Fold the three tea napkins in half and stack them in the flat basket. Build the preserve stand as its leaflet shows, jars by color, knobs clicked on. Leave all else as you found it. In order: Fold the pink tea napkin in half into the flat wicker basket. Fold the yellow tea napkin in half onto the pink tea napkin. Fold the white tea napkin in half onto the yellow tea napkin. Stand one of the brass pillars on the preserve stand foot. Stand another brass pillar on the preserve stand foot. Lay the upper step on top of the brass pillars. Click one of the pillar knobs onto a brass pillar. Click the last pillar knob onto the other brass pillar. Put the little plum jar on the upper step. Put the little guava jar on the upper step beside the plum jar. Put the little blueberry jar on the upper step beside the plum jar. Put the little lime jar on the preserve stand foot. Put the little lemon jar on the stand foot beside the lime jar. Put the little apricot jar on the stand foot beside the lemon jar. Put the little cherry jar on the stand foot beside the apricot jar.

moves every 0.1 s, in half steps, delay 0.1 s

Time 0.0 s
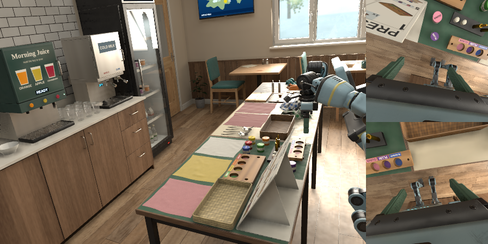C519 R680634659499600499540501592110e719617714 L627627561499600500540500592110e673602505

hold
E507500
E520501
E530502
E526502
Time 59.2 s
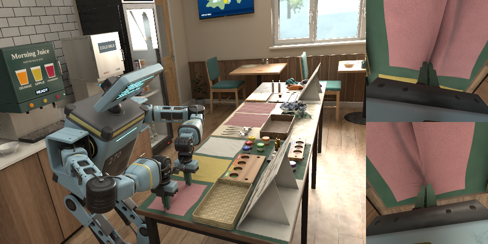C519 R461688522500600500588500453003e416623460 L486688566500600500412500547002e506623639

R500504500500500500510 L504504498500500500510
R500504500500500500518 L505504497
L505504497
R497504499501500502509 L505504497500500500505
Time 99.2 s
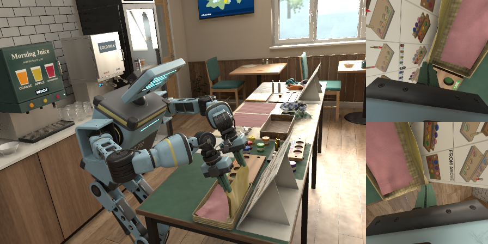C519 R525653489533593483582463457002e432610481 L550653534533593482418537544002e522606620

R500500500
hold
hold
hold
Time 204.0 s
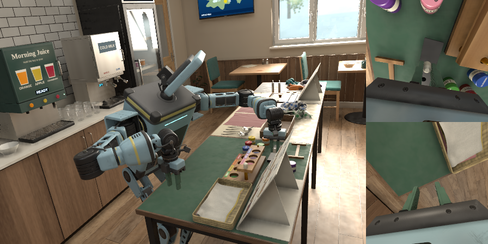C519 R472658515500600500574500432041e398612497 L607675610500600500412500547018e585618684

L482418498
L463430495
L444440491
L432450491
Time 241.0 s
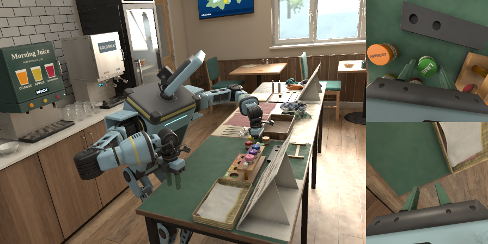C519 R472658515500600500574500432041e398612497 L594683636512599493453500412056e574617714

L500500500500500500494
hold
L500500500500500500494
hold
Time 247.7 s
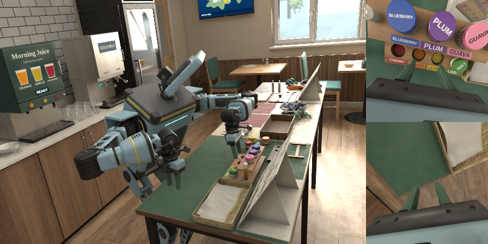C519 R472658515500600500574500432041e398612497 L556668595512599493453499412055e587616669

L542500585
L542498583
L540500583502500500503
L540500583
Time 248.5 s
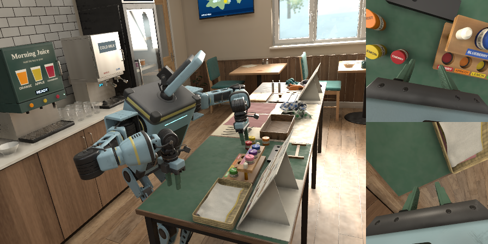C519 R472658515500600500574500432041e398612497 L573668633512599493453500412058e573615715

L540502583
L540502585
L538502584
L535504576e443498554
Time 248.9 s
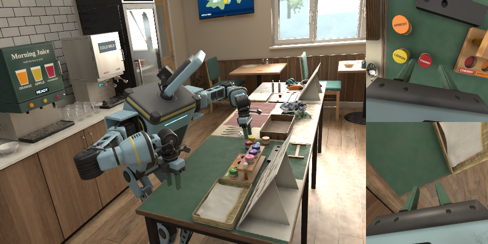C519 R472658515500600500574500432041e398612497 L582668652512599493453500412058e559613732

L529508563
L522514541
L513520524
L506514511
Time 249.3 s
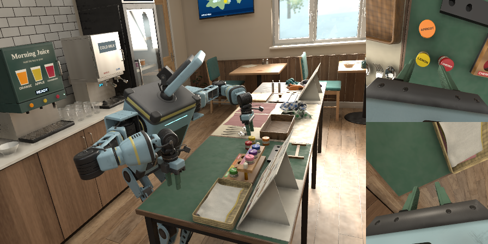C519 R472658515500600500574500432041e398612497 L588671664512599493453500412058e551613738

hold
hold
L500516500
L500532500500500500497
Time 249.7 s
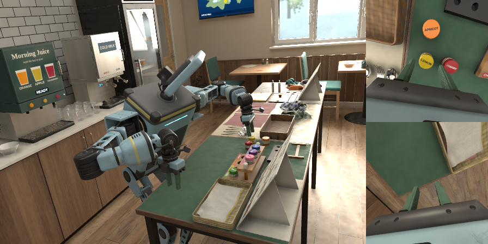C519 R472658515500600500574500432041e398612497 L588672665513599494453500412058e551613739

L500538500
L498536500
L498530500
L500524500
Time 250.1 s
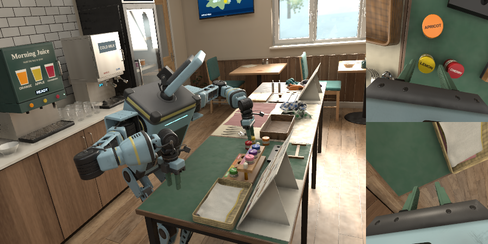C519 R472658515500600500574500432041e398612497 L588680665512599494453500412055e552612738

hold
L500502500
hold
hold
L500500500500500500494
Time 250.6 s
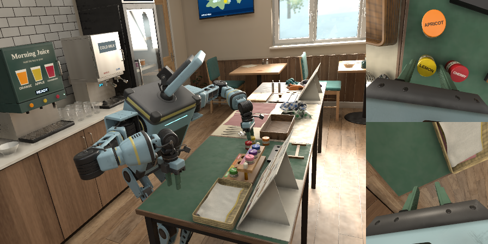C519 R472658515500600500574500432041e398612497 L588683665512599494453500412055e552612738

hold
L500500500500500500494
hold
L500500500500500500494
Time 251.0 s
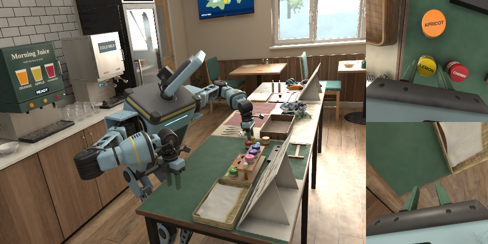C519 R472658515500600500574500432041e398612497 L588683665512599494453500412044e552612738

hold
L500500500500500500494
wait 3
L500478500
L500456498
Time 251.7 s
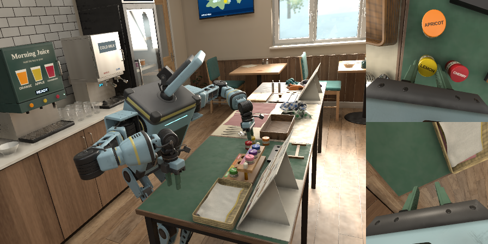C519 R472658515500600500574500432041e398612497 L588682665512599494453500412040e552612738

L497438492
L494432483
L483450462
L471476439
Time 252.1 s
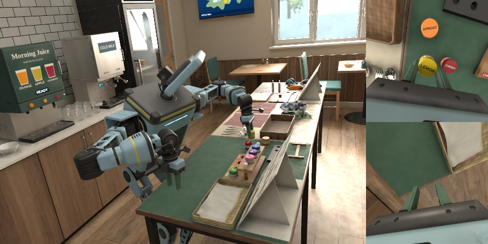C519 R472658515500600500574500432041e398612497 L587669662513599493453500412040e554612737

L465492424
L463498418
L460500417
L460502417e564508423
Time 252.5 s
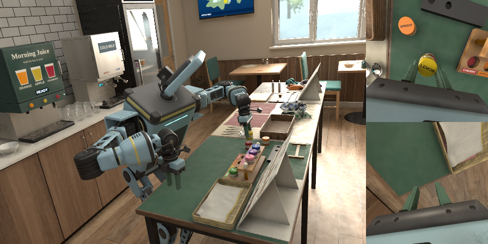C519 R472658515500600500574500432041e398612497 L579667645512599494453500412040e568614723

L460502417e561502413
L461500419
L459500419
L459498419
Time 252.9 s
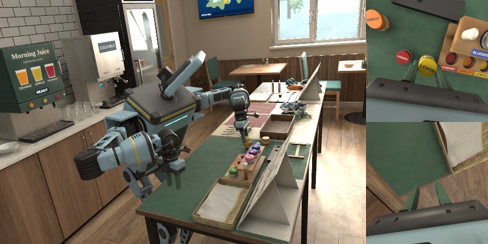C519 R472658515500600500574500432041e398612497 L570668627512599494453500412040e580615703

L458500417
L459500419
L457500419
L457500419e510498394
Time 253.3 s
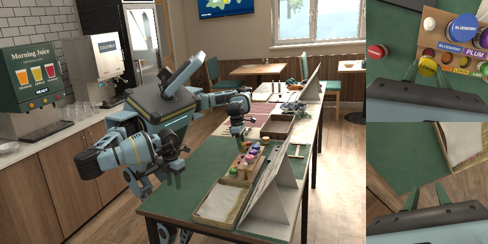C519 R472658515500600500574500432041e398612497 L561667609512599494453500412040e586617679

L459500419e502494395
L461500419
L470508427
L481514438
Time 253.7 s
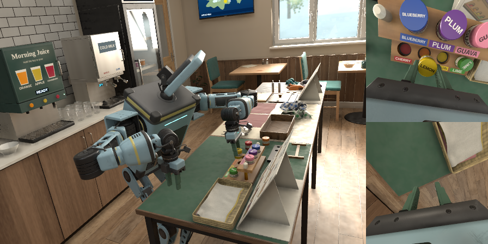C519 R472658515500600500574500432041e398612497 L552668591512599494453500412040e586617658

L491516453
L498512468
L500506484
hold
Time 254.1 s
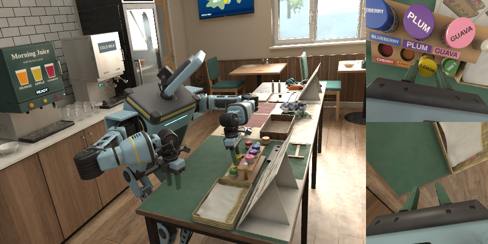C519 R472658515500600500574500432041e398612497 L550671581512599493453500412040e584619650

L500500500
hold
L500502500
L500512500
L500520502
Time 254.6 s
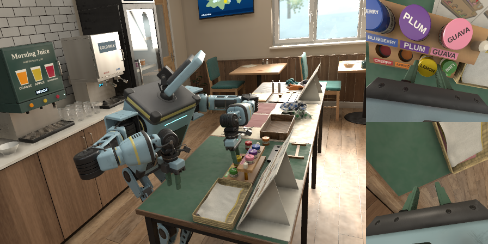C519 R472658515500600500574500432041e398612497 L550671581512599493453500412040e584619650

L500520502
L500518500
L498518500
L498516500
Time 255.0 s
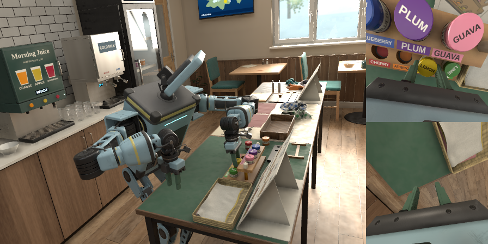C519 R472658515500600500574500432041e398612497 L550676581512599493453500412040e584622651

L500514500
L500514500
L500512500e500498498
L500508500
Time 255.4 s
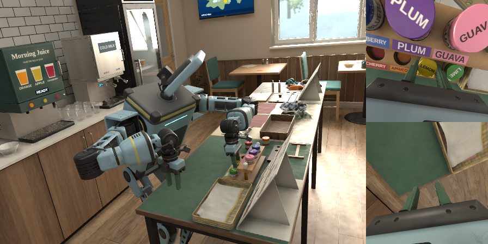C519 R472658515500600500574500432041e398612497 L550679581512599493453500412040e584623651

L500504498
L500502500
hold
hold
L500502500500500500511
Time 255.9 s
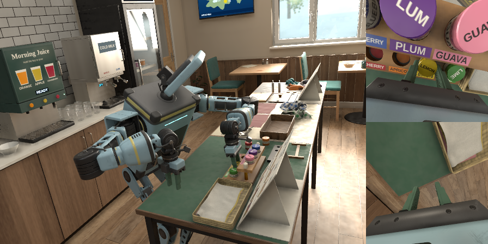C519 R472658515500600500574500432041e398612497 L550680581512599493453500412040e584623651

hold
hold
hold
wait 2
L500478500
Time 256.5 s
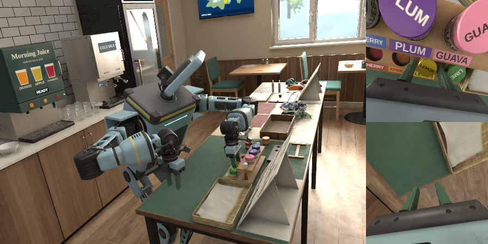C519 R472658515500600500574500432041e398612497 L550680581512599493453500412051e584623651

L501456504
L504446516
L511448533
L524466555
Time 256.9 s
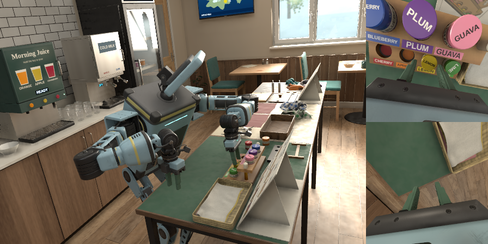C519 R472658515500600500574500432041e398612497 L551670585512599493453499412051e585618654

L535490576502500500503
L540498585e508492602
L540500585e500490605
L540500583
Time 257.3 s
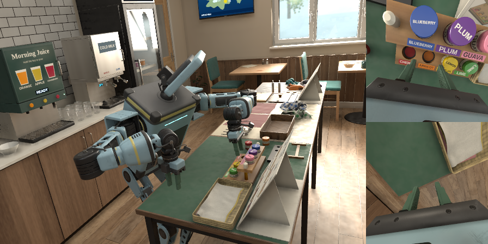C519 R472658515500600500574500432041e398612497 L560668603512599493453500412054e586616675

L540500583500500500503
L540498585
L542498583
L549500576
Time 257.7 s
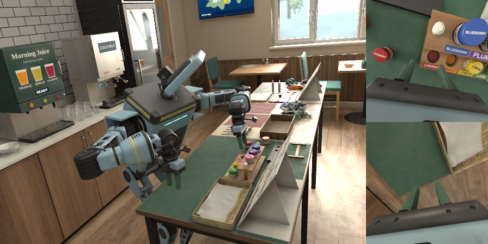C519 R472658515500600500574500432041e398612497 L568668621513599493453500412057e581616699

L560502568
L567502563
L573500559
L574500556
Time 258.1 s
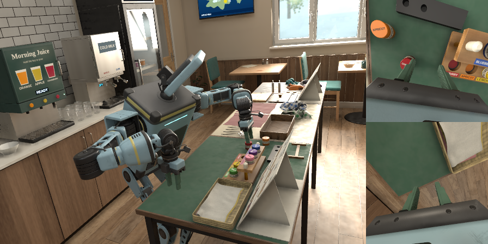C519 R472658515500600500574500432041e398612497 L583668636512599493453500412057e573615716

L574502556
L575502558
L572502557
L564504552
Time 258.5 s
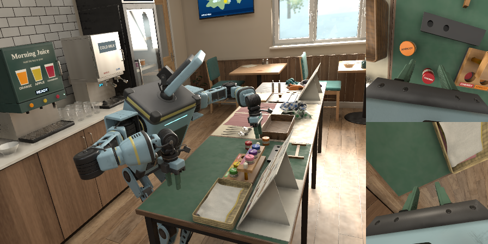C519 R472658515500600500574500432041e398612497 L599669649512599493453500412057e566614725

L552508543
L533514532
L517520520
L508514511
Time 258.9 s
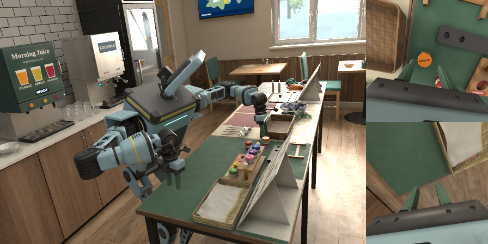C519 R472658515500600500574500432041e398612497 L607671656512599493453500412057e564614727

hold
hold
hold
L500516498
L500532498
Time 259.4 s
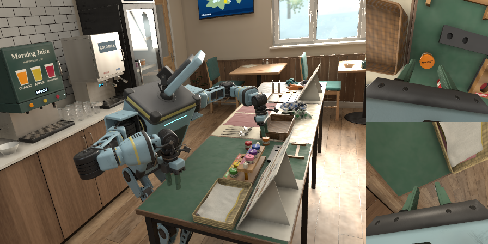C519 R472658515500600500574500432041e398612497 L607672657513599493453500412057e564614727

L500538500
L500536498
L500530498
L500524500
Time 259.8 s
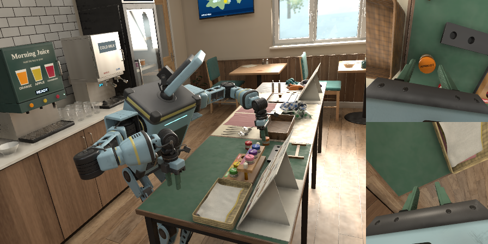C519 R472658515500600500574500432041e398612497 L607680656513599494453500412057e565615727

L500514500
hold
hold
L500498500500500500494
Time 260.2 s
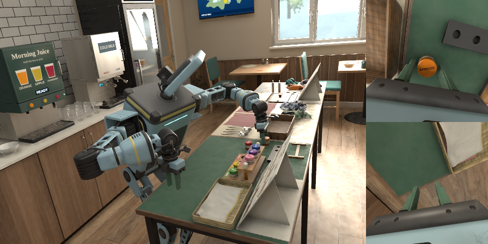C519 R472658515500600500574500432041e398612497 L607683656513599494453500412057e565615726

hold
L500500500500500500494
hold
L500500500500500500494
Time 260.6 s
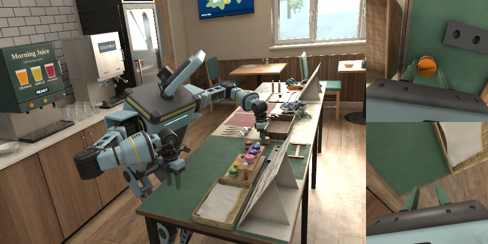C519 R472658515500600500574500432041e398612497 L607683656513599494453500412045e565615726

hold
L500500500500500500494
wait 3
L500478500
L500454500
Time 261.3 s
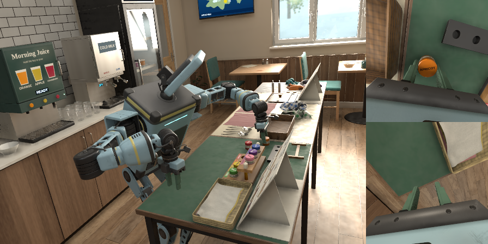C519 R472658515500600500574500432041e398612497 L607682656512599494453500412041e565615727

L495436497
L486432490
L468448476
L448472463
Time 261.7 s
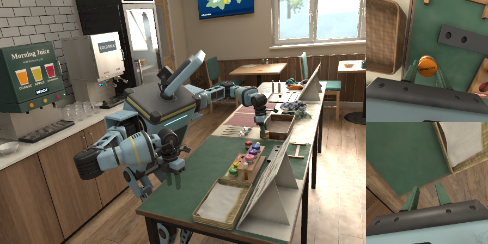C519 R472658515500600500574500432041e398612497 L605669655513599494453500412041e564613727

L435488450
L430496445
L428502445
L428502443
